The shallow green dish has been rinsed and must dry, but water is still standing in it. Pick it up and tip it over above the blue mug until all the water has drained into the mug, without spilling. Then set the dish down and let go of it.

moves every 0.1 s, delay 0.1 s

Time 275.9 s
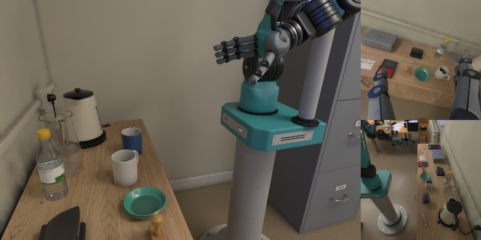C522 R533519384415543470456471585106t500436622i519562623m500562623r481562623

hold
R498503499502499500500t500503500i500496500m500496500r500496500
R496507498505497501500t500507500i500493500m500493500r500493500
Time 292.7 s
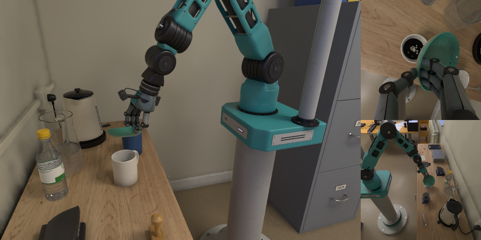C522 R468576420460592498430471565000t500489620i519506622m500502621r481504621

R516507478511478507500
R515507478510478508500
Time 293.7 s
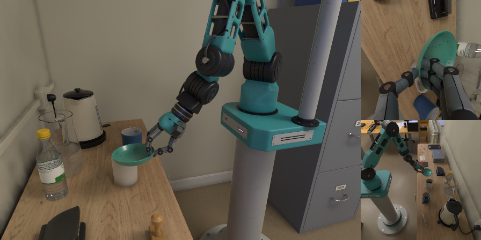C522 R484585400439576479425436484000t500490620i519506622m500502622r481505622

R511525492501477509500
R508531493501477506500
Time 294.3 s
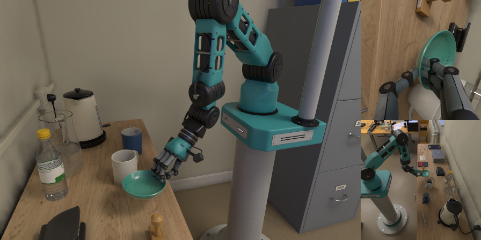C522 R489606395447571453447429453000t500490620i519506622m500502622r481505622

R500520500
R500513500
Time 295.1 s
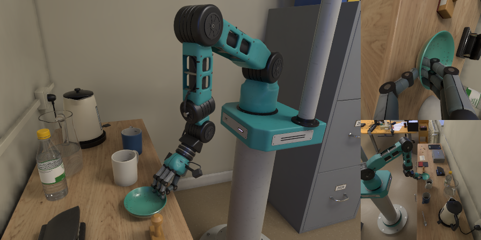C522 R489615395448571452448429452000t500490620i519506623m500503622r481505623

Rt500499500i500499500m500499500r500499500
Ri500501500m500501500r500501500
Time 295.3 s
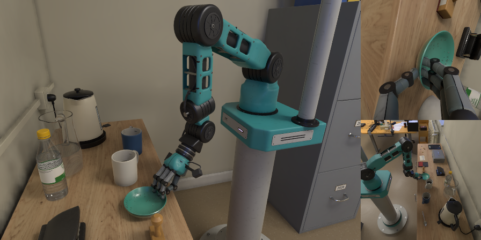C522 R489615395448571452448429452000t500489620i519507623m500503622r481506623

hold
Rt500500499m500501500r500501500
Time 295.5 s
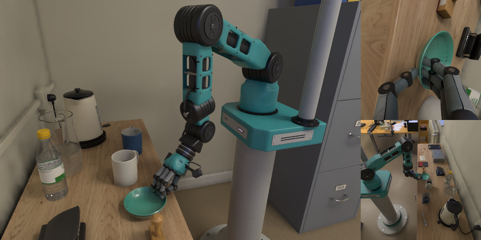C522 R489615395448571452448429452001t500488620i519508623m500504622r481507623

Ri500501500m500501500r500501500
Rt500497500i500503500m500504500r500504500
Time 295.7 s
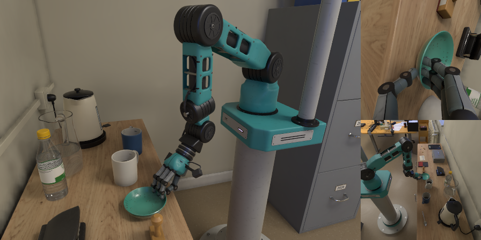C522 R489615395448571452448429452002t500487620i519508623m500505622r481508623

Rt500497500i500504499m500503499r500504499
Rt500497500i500502499r500502499
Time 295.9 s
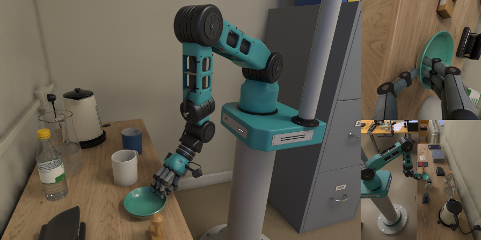C522 R489615395448571452448429452005t500486620i519510623m500506622r481509623

Rt500498501i500504500m500504501r500503500
Rm500506501r500504500
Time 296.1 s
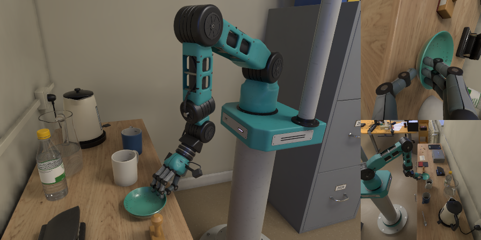C522 R489615395448571452448429452008t500485620i519511622m500507621r481511622

Rm500506501
Rt500500501r500502501
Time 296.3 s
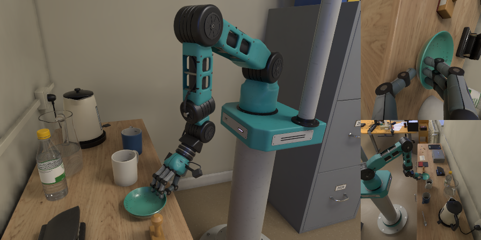C522 R489615395448571452448429452012t500484621i519513623m500511622r481513622

Rm500503501r500501501
hold
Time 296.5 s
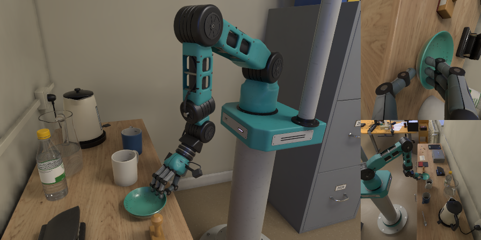C522 R489615395448571452448429452015t500484621i519514623m500513623r481514623

R501498500t500496500i500505500m500505500r500504500
R502495501t500492500i500508500m500508500r500508500
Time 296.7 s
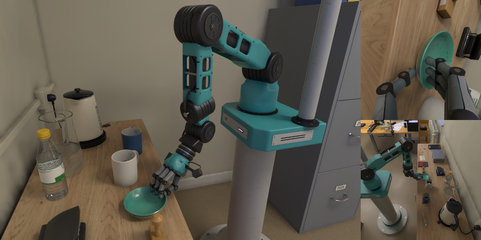C522 R489615395448571452448429452016t500484622i519514623m500514623r481515623

R504490504t500489500i500511500m500511500r500511500
R506485507t500488500i500512500m500512500r500512500
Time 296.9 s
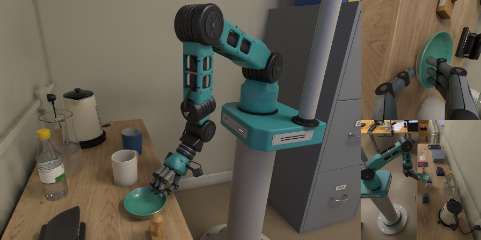C522 R489614396448571452448429452025t500480622i519519623m500519623r481519623

R510478510t500488500i500512500m500512500r500512500
R514471512501500499500t500487500i500512500m500512500r500512500
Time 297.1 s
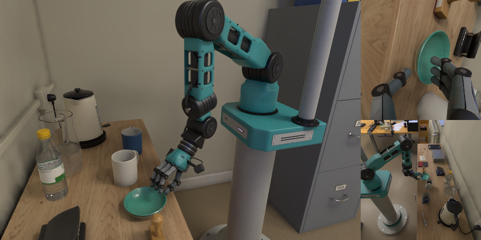C522 R491610397448571452448429452038t500473622i519526623m500526623r481526623

R514465512502500498500t500487500i500512500m500512500r500512500
R511460510502500498500t500487500i500512500m500512500r500512500
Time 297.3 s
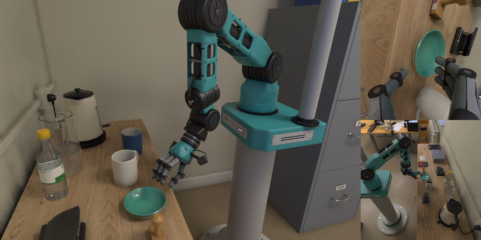C522 R494603400449572452447430452052t500466622i519533623m500533623r481533624

R508460507502500497500t500487500i500512500m500512500r500512500
R505464504502500497500t500487500i500512500m500512500r500512500
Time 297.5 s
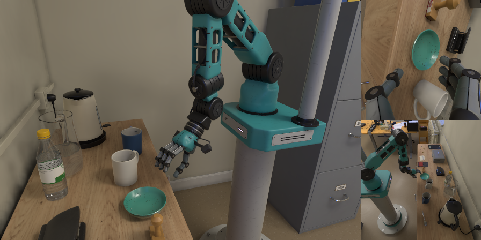C522 R496595402450573453446432451066t500459622i519540623m500540624r481540624

R503472503502500498500t500487500i500512500m500512500r500512500
R502481502t500489500i500512500m500512500r500512500
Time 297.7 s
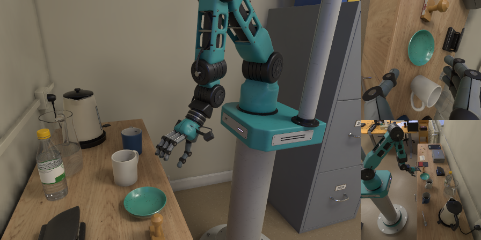C522 R497587403451575454445433450081t500452622i519548623m500548624r481548624

R501490501501500499500t500489500i500512500m500511500r500511499
R501496500t500489499i500507500m500508499r500509499
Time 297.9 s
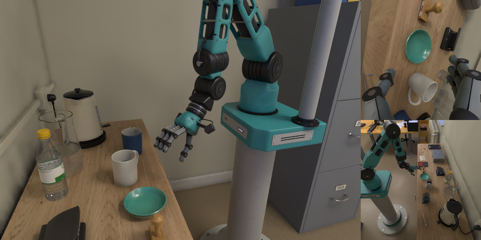C522 R497584403452575455445434449095t500446622i519555623m500556624r481556624

Ri500505500m500505500
Rm500503500
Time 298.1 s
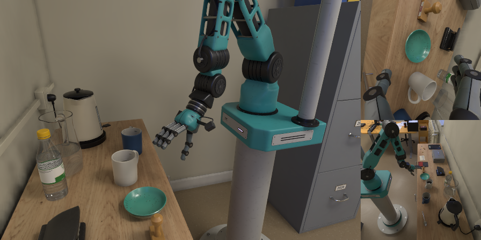C522 R498583403452576455444435449106t500439622i519561623m500560623r481561623

Rt500498500
hold
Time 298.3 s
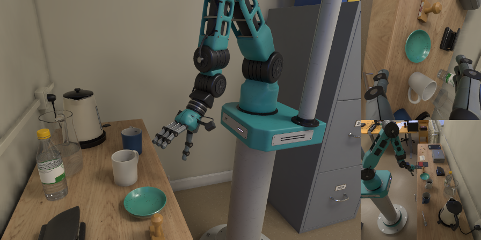C522 R498584403452576455444435449106t500437621i519563623m500563623r481563623

hold
hold
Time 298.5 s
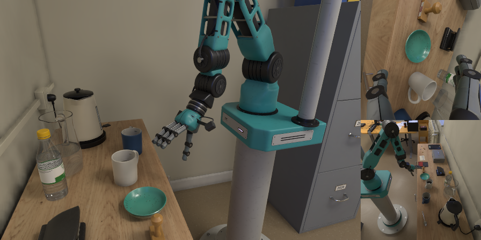C522 R498584403452576455444435449106t500436622i519563623m500563623r481563623

hold
hold
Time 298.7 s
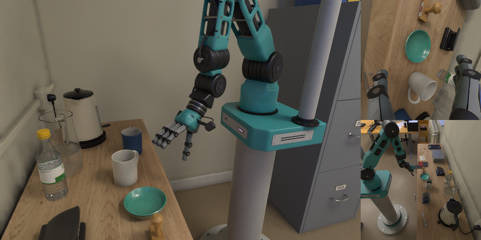C522 R498584403452576455444435449106t500436622i519563623m500563623r481563623

hold
hold
